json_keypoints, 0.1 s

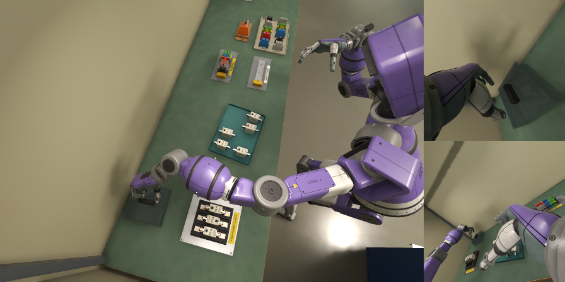R 374 -117 322, -13 97 -22, 99 14 -1, 96, tips 15 -12 123, 21 106 124, 4 106 125, -13 107 122. L 600 649 135, -25 52 -82, -91 -42 1, 48, tips 15 -4 124, 15 -89 125, 6 -43 74, -10 -40 66. Base. Camera 335 645 941, 24 -36 -90, -80 -60 3
{"right": {"points": [390.3, -232.9, 348.1, 316.8, -124.7, 322.7, 431.8, -109.0, 321.8], "thumb": [14.9, -12.0, 123.1], "index": [21.1, 105.6, 124.2], "middle": [3.9, 106.3, 125.3], "ring": [-12.5, 106.7, 121.6]}, "left": {"points": [630.1, 586.9, 233.7, 569.7, 634.7, 135.7, 631.0, 663.1, 135.1], "thumb": [14.5, -3.9, 124.3], "index": [14.7, -89.4, 125.3], "middle": [6.3, -43.5, 74.0], "ring": [-10.3, -39.9, 65.9]}, "base": [0.0, 0.0, 0.000]}

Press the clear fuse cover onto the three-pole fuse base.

{"right": {"points": [390.2, -232.9, 348.1, 316.6, -124.7, 322.7, 431.5, -109.0, 321.9]}, "left": {"points": [635.9, 590.9, 225.1, 575.9, 640.1, 127.5, 637.4, 668.4, 127.5], "thumb": [14.5, -4.0, 124.3], "index": [14.7, -89.2, 125.3], "middle": [6.3, -43.2, 74.3], "ring": [-10.3, -39.9, 66.0]}}
